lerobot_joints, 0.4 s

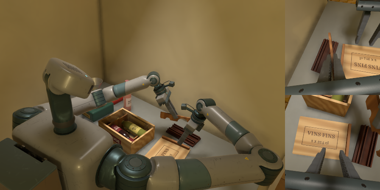R joints 84 54 -82 108 -83 78 -33, 584 -230 127, 3 33 -94, 100 -7 1, 44. L joints 74 7 -59 78 -105 81 -15, 701 -139 174, 12 -54 -83, -98 -22 0, 7. Torso joints 699. Base. Camera -282 -459 894, 76 42 -50, 50 -87 3
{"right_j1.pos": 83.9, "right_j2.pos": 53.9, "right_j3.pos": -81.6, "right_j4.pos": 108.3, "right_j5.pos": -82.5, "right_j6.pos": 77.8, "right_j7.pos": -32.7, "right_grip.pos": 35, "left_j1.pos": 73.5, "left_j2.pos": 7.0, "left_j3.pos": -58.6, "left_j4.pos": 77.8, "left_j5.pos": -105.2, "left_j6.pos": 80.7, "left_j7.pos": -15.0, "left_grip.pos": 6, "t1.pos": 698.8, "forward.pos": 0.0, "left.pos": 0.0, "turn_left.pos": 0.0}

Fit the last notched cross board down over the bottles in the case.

{"right_j1.pos": 83.1, "right_j2.pos": 47.0, "right_j3.pos": -82.0, "right_j4.pos": 98.0, "right_j5.pos": -83.2, "right_j6.pos": 78.0, "right_j7.pos": -36.3, "right_grip.pos": 35, "left_j1.pos": 74.5, "left_j2.pos": 13.2, "left_j3.pos": -58.6, "left_j4.pos": 97.0, "left_j5.pos": -113.3, "left_j6.pos": 86.6, "left_j7.pos": 16.6, "left_grip.pos": 0, "t1.pos": 698.8, "forward.pos": 0.0, "left.pos": 0.1, "turn_left.pos": 0.0}
